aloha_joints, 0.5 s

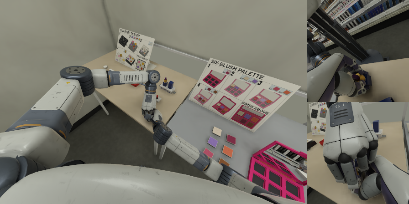R joints 17 14 -63 111 -20 -64 111, 453 102 16, 27 69 -67, 93 -37 0, 13, tips 16 28 124, 16 66 125, 7 45 62, -10 43 56, -22 42 51. L joints 80 24 -99 81 114 -96 -124, 454 103 53, 0 0 -100, 100 -2 0, 13, tips 18 -33 123, 24 -61 125, 6 -62 124, -10 -42 56, -22 -42 51. Torso joints 739. Base. Head 9 52. Camera 123 11 593, 61 9 -79, 15 -99 0
[1.394, 0.411, -1.732, 1.417, 1.982, -1.679, -2.170, 0.13, 0.018, -0.033, 0.123, 0.024, -0.061, 0.125, 0.006, -0.062, 0.124, -0.010, -0.042, 0.056, -0.022, -0.042, 0.051, 0.290, 0.248, -1.102, 1.935, -0.345, -1.112, 1.938, 0.13, 0.016, 0.028, 0.124, 0.016, 0.066, 0.125, 0.007, 0.045, 0.062, -0.010, 0.043, 0.056, -0.022, 0.042, 0.051, 0.739, 0.000, 0.000, 0.000, 0.154, 0.908]

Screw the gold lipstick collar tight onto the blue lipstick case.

[1.386, 0.454, -1.706, 1.445, 2.008, -1.628, -2.052, 0.17, 0.018, -0.031, 0.124, 0.024, -0.064, 0.125, 0.005, -0.065, 0.125, -0.010, -0.042, 0.056, -0.022, -0.042, 0.051, 0.292, 0.247, -1.102, 1.935, -0.341, -1.113, 1.935, 0.00, 0.016, 0.042, 0.120, 0.017, 0.052, 0.121, 0.007, 0.045, 0.062, -0.010, 0.043, 0.056, -0.021, 0.041, 0.051, 0.739, 0.000, 0.000, 0.000, 0.153, 0.908]
